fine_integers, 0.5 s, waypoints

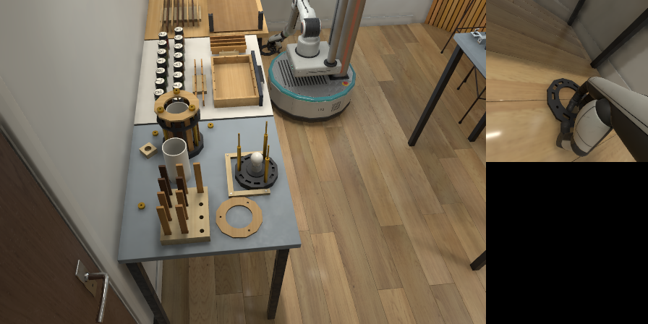R 154 -630 6, -2 1 -100, 77 -64 -2, 14, tips 24 42 155, 25 89 157, 10 64 89, -14 60 80, -31 60 72. Base. Camera 793 2170 1950, -8 -63 -77, -99 13 0
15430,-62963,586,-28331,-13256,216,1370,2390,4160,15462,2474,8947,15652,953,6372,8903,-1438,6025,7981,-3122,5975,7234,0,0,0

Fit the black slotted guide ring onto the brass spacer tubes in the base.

15906,-63224,6836,-24667,-11578,2733,0,2682,6401,14462,2875,6854,14566,945,6402,8897,-1484,6084,7943,-3048,5918,7281,6,-5,2
